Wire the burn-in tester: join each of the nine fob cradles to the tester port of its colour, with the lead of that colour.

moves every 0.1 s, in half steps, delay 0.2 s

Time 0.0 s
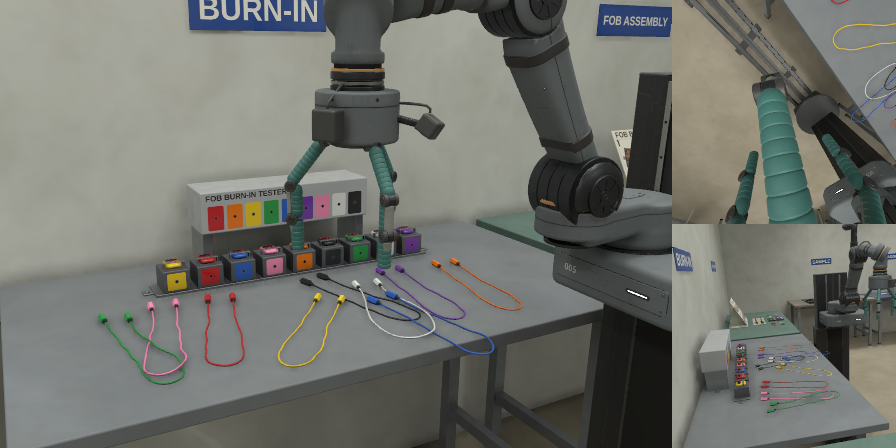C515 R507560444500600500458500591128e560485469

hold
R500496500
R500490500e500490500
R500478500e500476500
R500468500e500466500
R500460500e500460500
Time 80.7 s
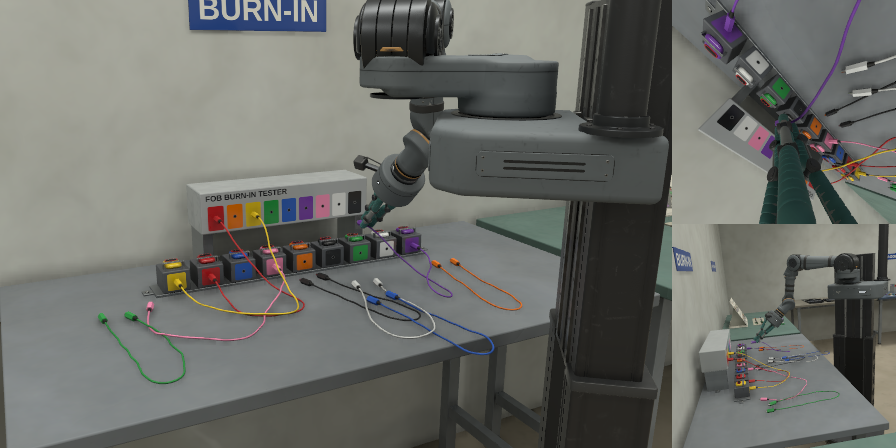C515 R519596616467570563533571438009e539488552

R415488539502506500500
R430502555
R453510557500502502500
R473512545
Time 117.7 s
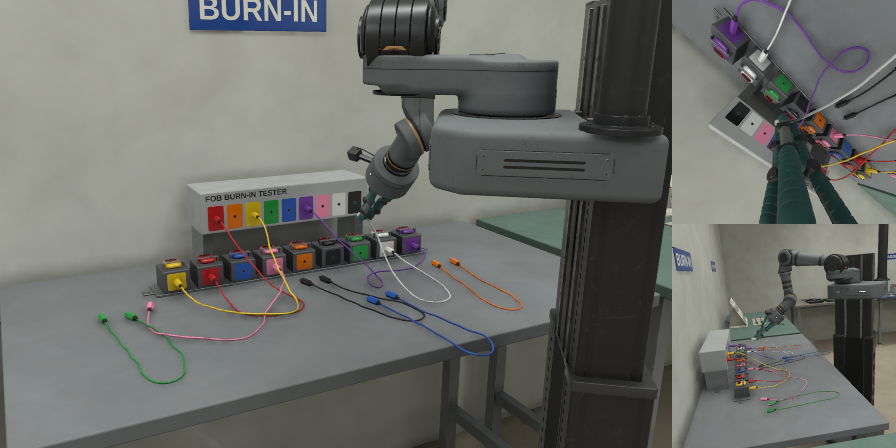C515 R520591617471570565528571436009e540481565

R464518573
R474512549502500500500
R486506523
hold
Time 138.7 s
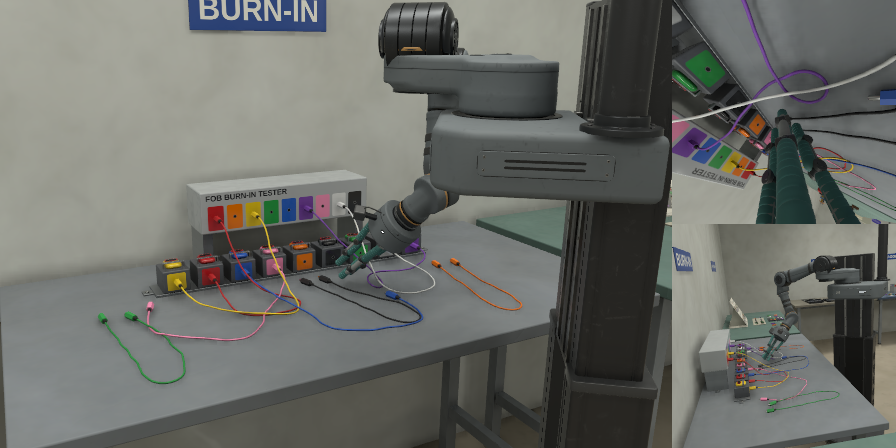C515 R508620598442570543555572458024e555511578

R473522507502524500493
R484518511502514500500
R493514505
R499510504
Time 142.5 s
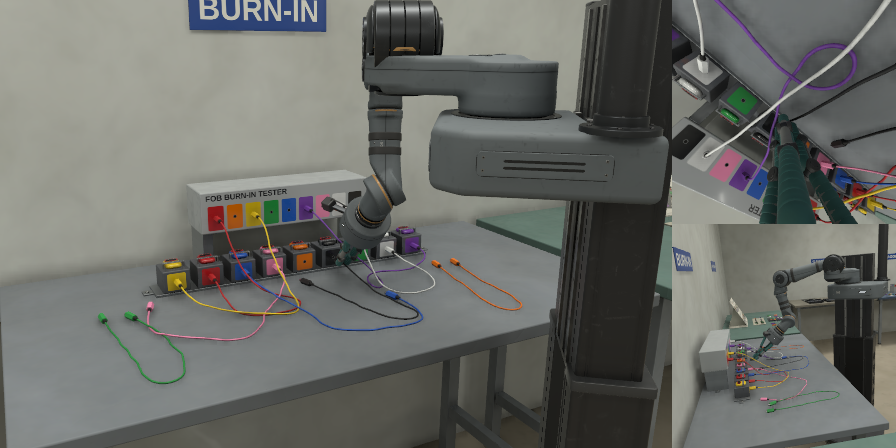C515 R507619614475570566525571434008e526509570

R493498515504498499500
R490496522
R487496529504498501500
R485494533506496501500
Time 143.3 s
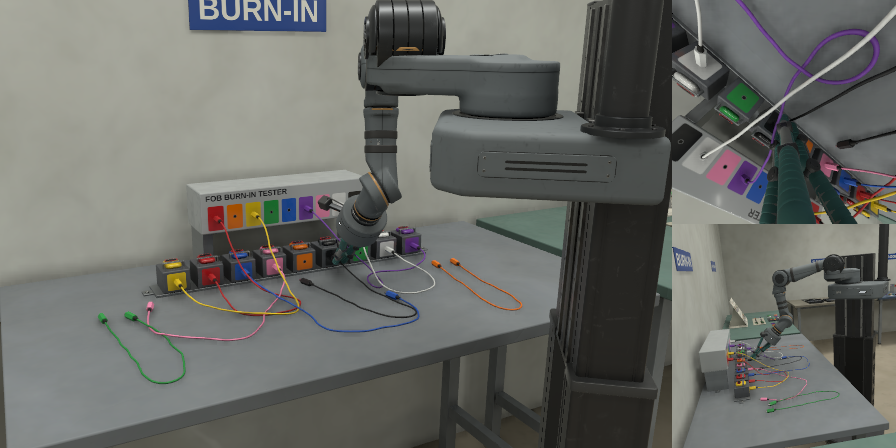C515 R506620617475571565527570434008e524509570

R502502500
hold
hold
hold
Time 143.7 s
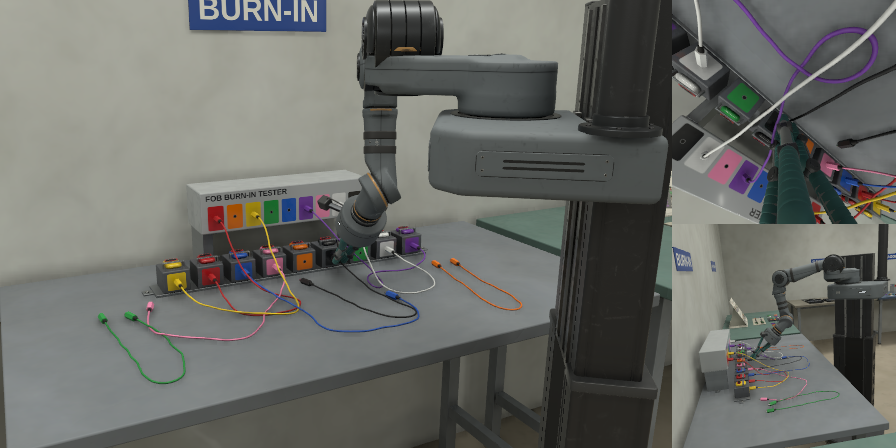C515 R506620617475570567525571434008e524509570

hold
hold
hold
hold
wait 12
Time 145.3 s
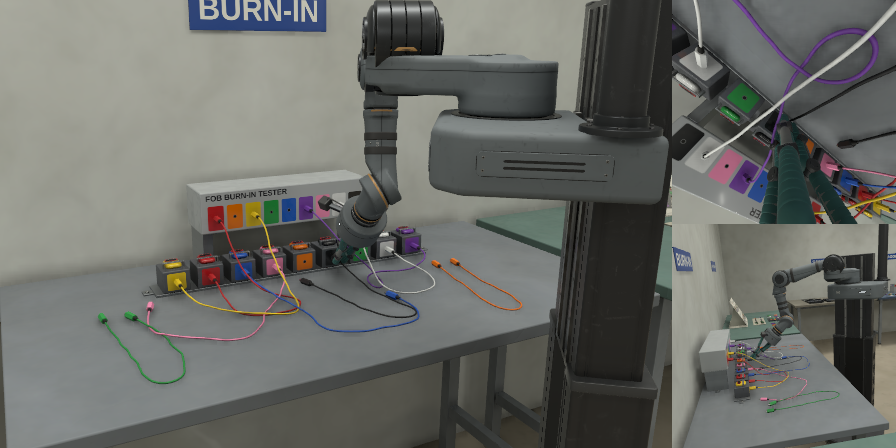C515 R506620617475570567525571434008e524509570

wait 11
R502500500500500500520
R502498498
hold
R499494496
R505482483
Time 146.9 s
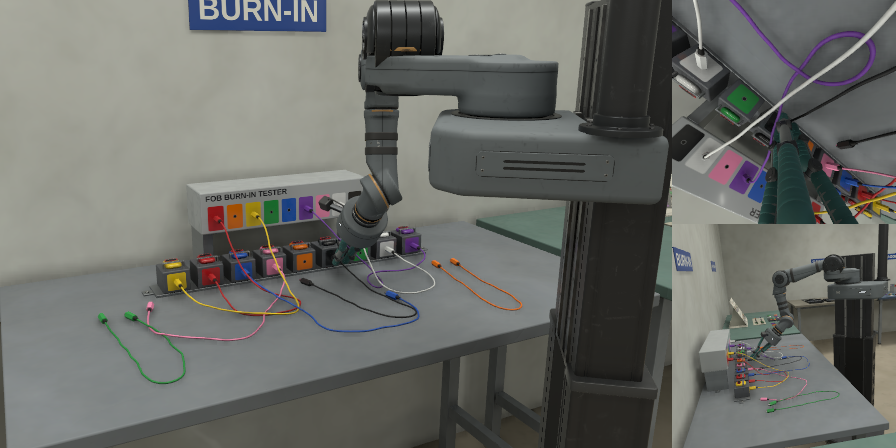C515 R506620617475570567525571434017e524509570

R508470466500496500500
R503468437500476500500
R493474414500454502500
R481494410500442502500
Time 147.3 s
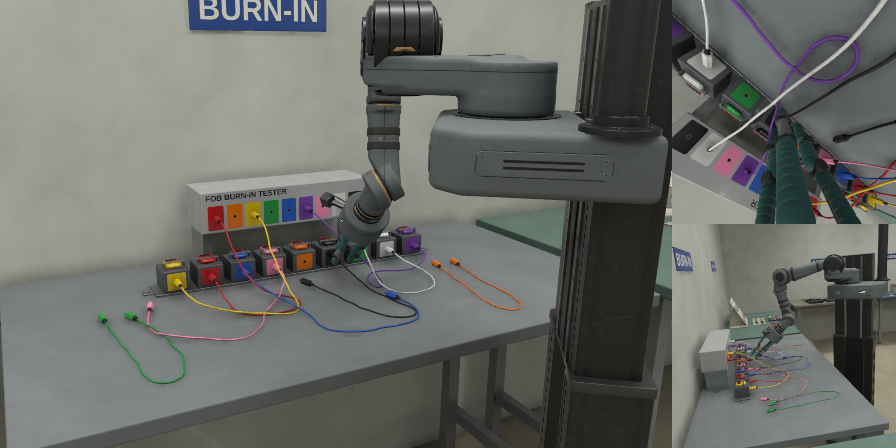C515 R507616613474570566526571435028e526506569

R469516416503442504500
R468532443500460502500
R477534471500482502500
R486522490
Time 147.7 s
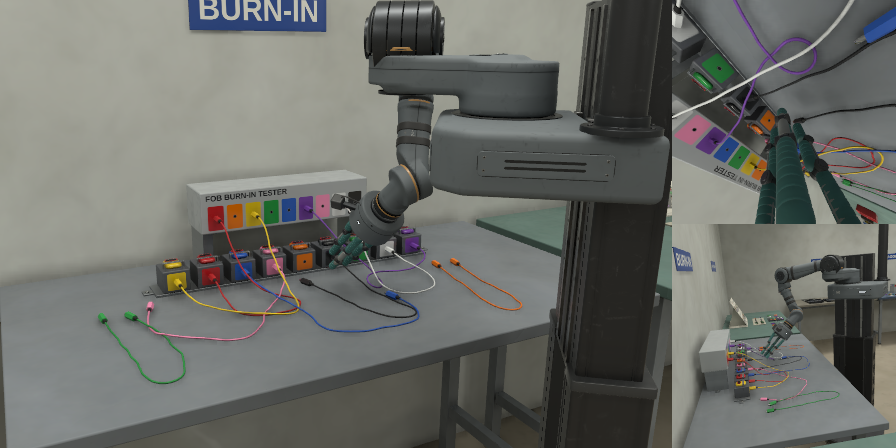C515 R504614595452570553547572449028e542507572

R495508497
hold
hold
R484504501500502500496
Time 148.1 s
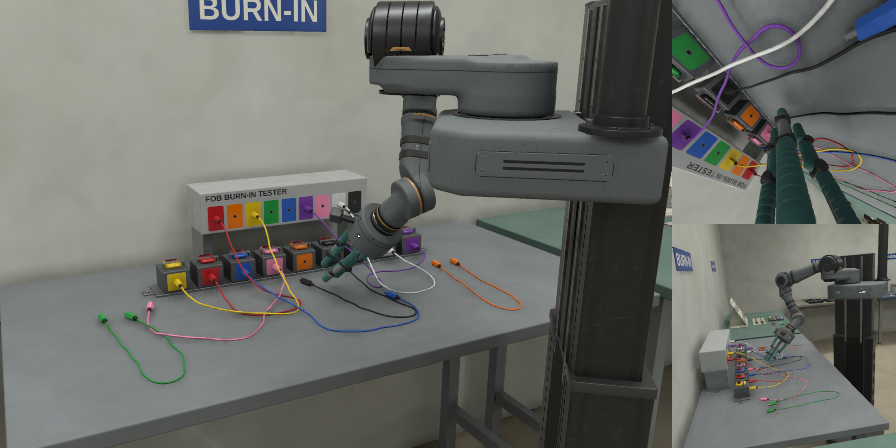C515 R500619591448569550550572453028e543512572

R468508501500506498492
R458514503498508498500
R459516507500508500489
R467518510
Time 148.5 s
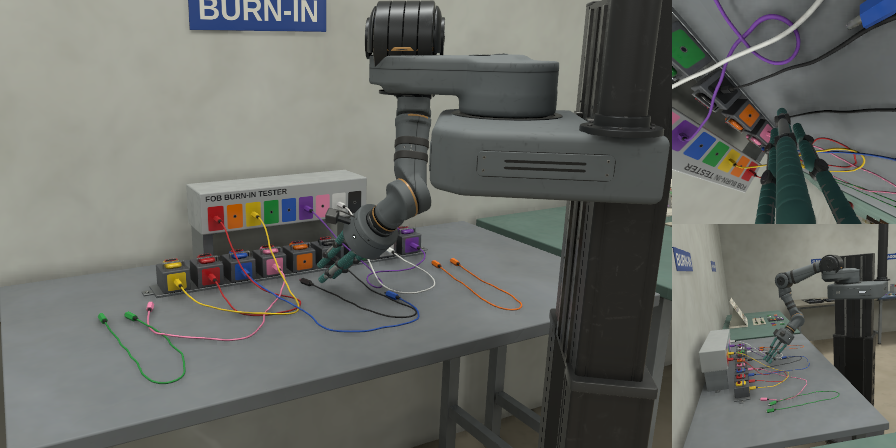C515 R497620592449569550550572451028e537512571

R477518510
R487516508
R495512505
R498508502
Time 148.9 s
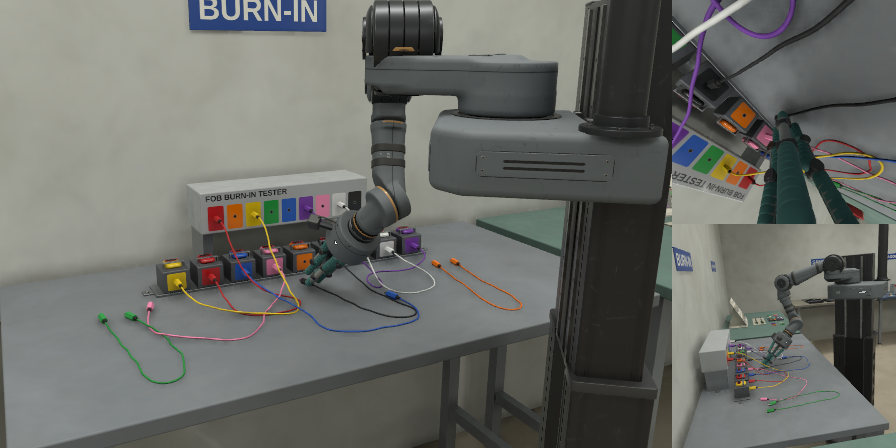C515 R490624594450569552548572450017e527515568

R500508500500500500483
R500510500
R500512500
hold
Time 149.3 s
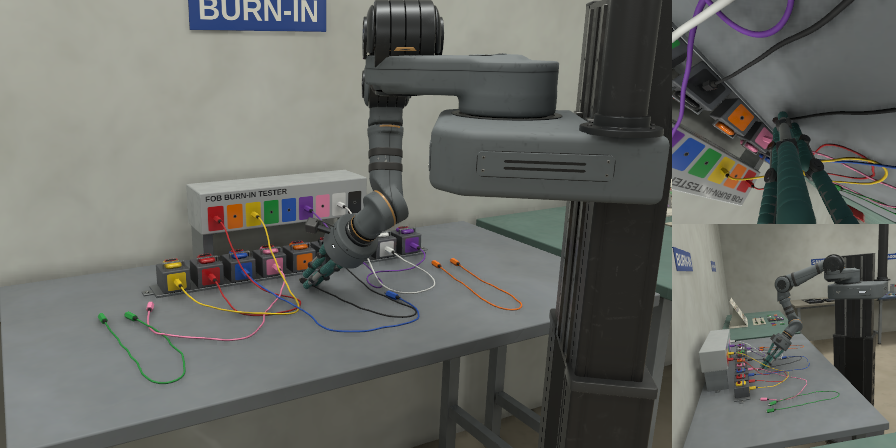C515 R489625594450569552548572450017e526517568

R498508500498500498500
hold
hold
hold
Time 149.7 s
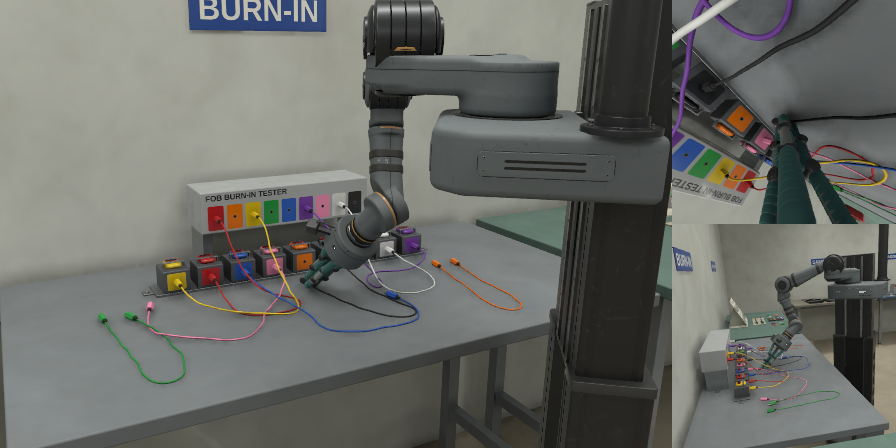C515 R490626594450569553548572450008e526517568

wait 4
R500488500
R504464499
R508430501500502500500
R512410500
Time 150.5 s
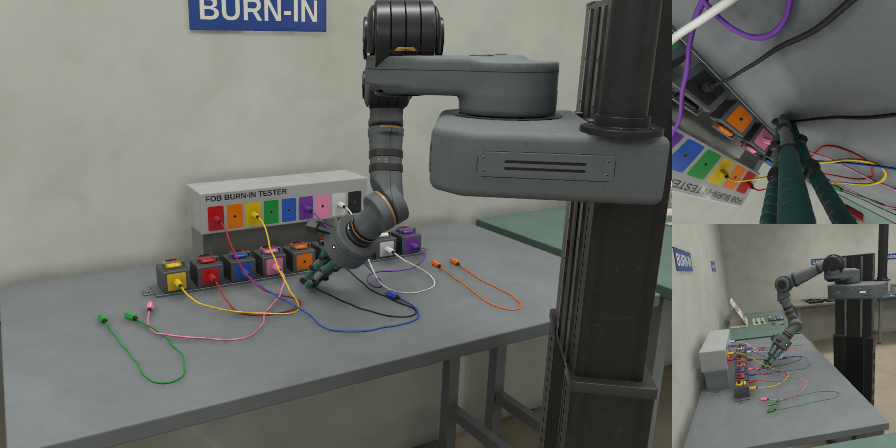C515 R490625594451570552548572450008e526516568

R519402505500504502500
R527406516500506502500
R544422531500506502500
R560440544500506500500
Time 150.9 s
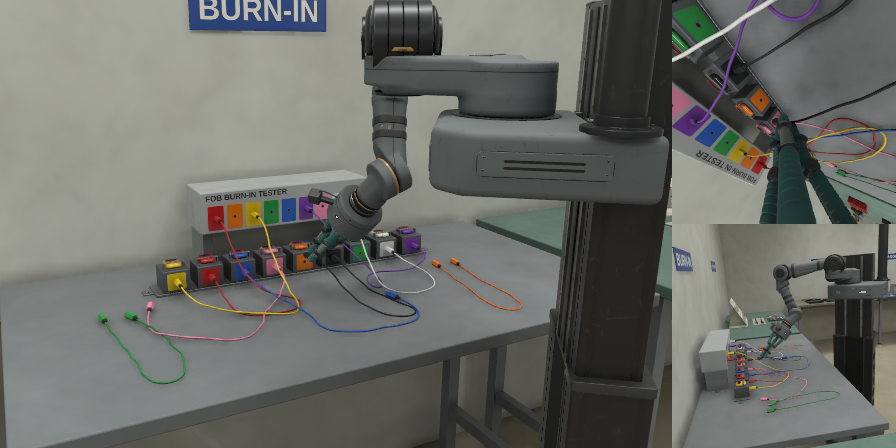C515 R492608594452570553547571448008e528499569

R573458557500506502500
R578472562500506502500
R580480565500506500500
R580484565500506500500
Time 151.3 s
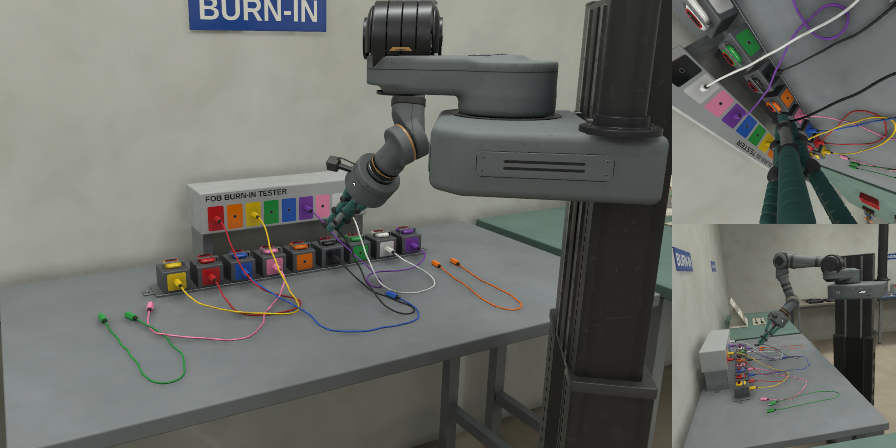C515 R504594603454570555545572446008e539485571

R579484568500506500500
R573486571500508500500
R552494576
R524502583502506500500
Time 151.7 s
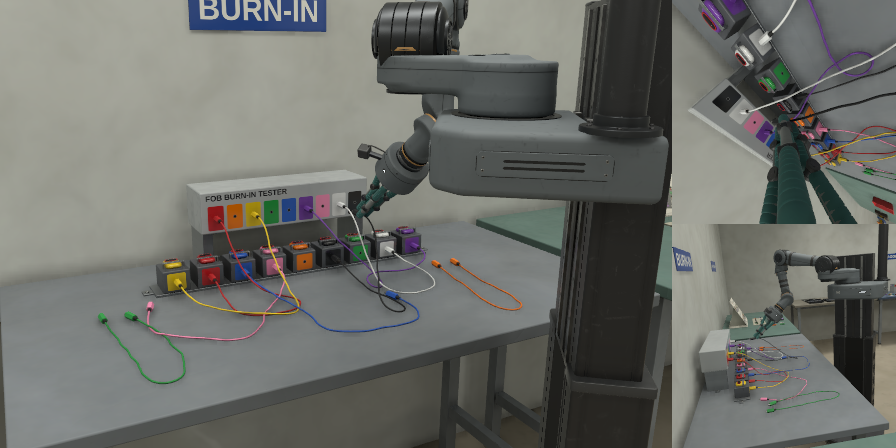C515 R521590616456570557542572444008e553480575

R494514586
R473520582
R468518564
R477512543
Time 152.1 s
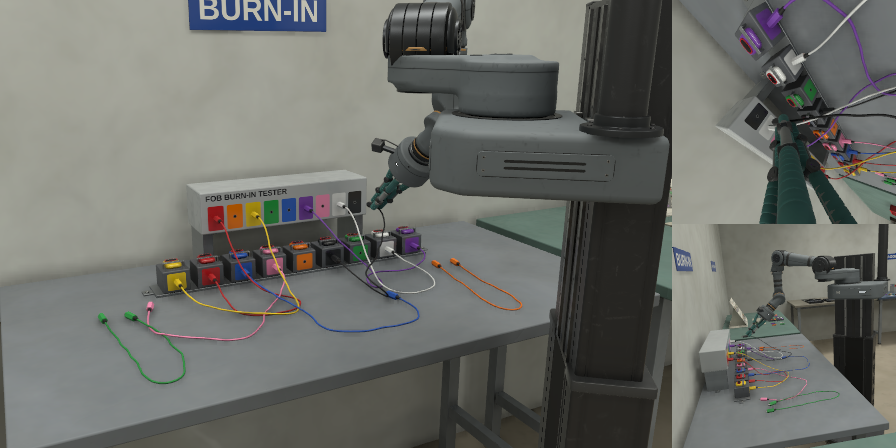C515 R528591634458570559540572443008e555481581

R487504520500502500500
R495502505500502500500
hold
hold
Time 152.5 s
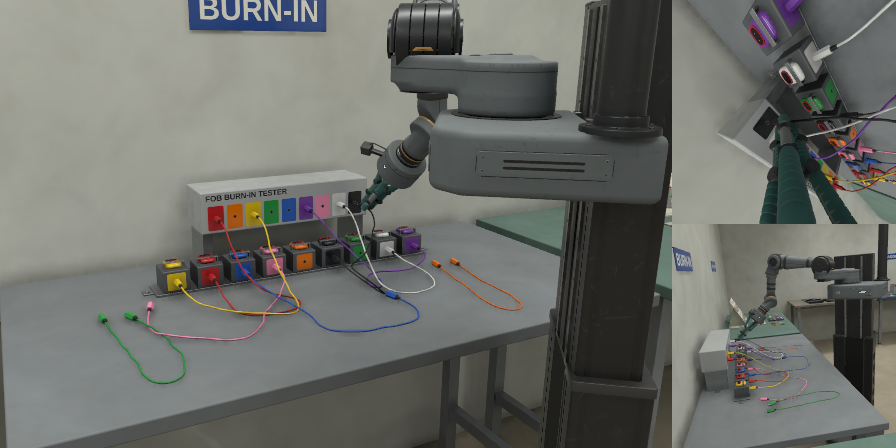C515 R523593644459570559539572442008e550486584

hold
hold
hold
hold
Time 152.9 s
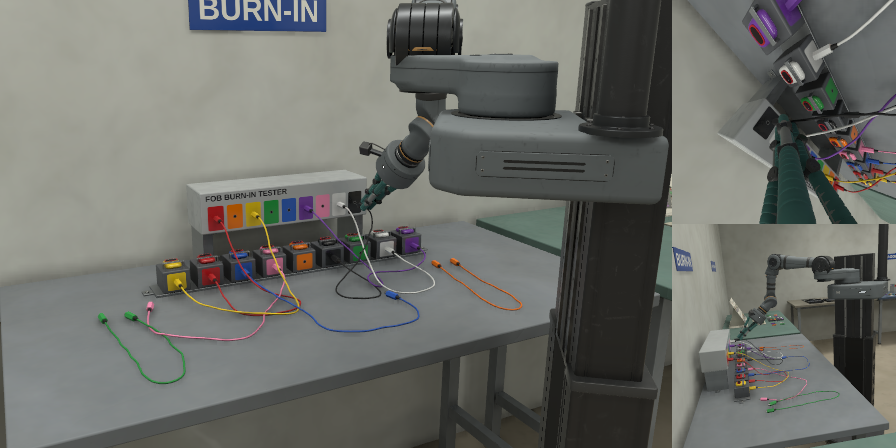C515 R523593644459570559539572443008e549486584

R497498507498504498500
R494496511498506498500
R490498514498504498500
R492500514
R494500513
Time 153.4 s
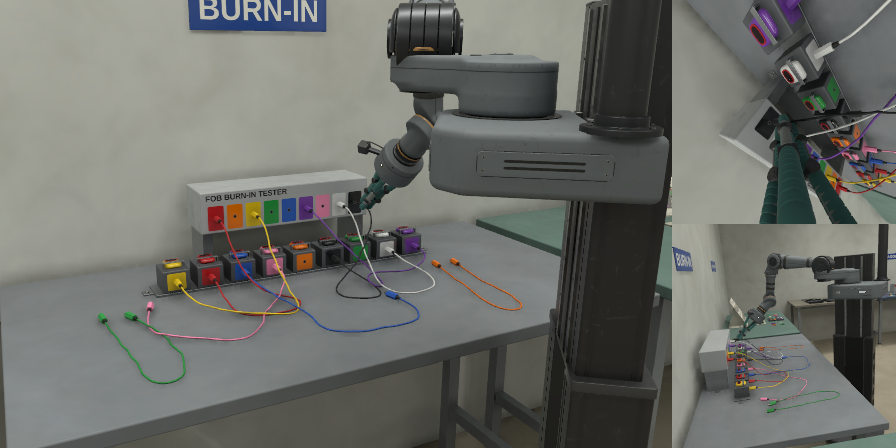C515 R522593645461571559538571441008e547485584

R496500511
R496498511
hold
hold
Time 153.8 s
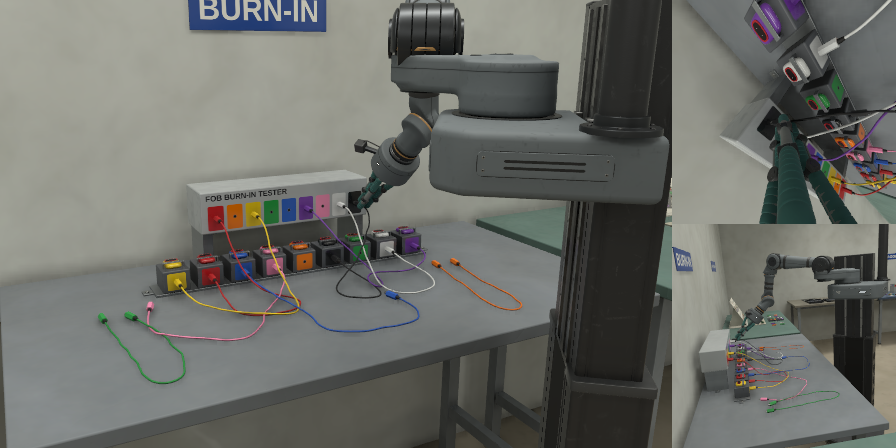C515 R521593647462571559538570440008e546485585

hold
R498500502
R501500496
R501498494
